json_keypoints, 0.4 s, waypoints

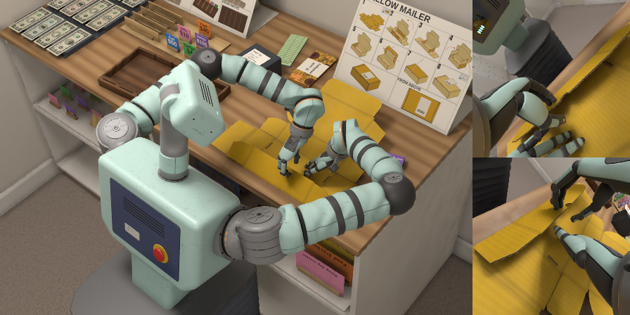R 505 -117 818, 1 -30 -95, 1 95 -30, 24, tips 47 87 62, 22 117 86, 3 130 84. L 458 -16 852, 18 0 -98, 98 1 18, 29, tips 13 -18 105, 17 -57 105, 3 -60 105. Base. Camera -508 -832 2230, 47 50 -72, 67 -74 -8
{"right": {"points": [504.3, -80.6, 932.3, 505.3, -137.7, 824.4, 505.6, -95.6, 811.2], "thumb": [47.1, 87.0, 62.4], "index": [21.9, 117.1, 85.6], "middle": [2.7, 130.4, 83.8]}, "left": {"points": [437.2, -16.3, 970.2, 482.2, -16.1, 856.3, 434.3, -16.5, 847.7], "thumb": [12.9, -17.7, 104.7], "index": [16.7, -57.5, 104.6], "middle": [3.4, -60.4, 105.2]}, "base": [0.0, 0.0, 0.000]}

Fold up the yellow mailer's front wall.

{"right": {"points": [504.0, -79.1, 923.5, 504.4, -134.1, 815.8, 504.2, -106.2, 805.7], "thumb": [46.8, 87.4, 62.8], "index": [22.9, 120.6, 81.1], "middle": [10.6, 111.4, 99.8]}, "left": {"points": [445.8, -13.1, 966.6, 489.4, -13.5, 852.2, 441.9, -12.8, 844.3], "thumb": [13.0, -17.5, 104.5], "index": [17.8, -59.3, 105.0], "middle": [3.5, -58.0, 105.0]}, "base": [0.1, -0.1, 0.000]}
